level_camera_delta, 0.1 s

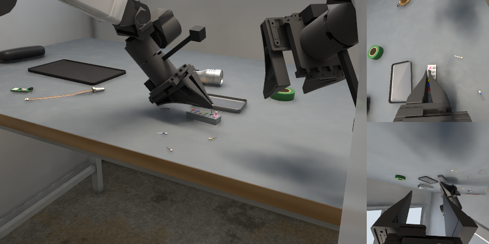R 178 174 531, -26 57 78, -94 2 -34, 75. L 58 246 658, 65 76 -11, -41 22 -89, 3. Camera 1085, 1 40 91, 100 -3 0

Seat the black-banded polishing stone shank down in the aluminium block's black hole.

R500500500 L499505499499499500499
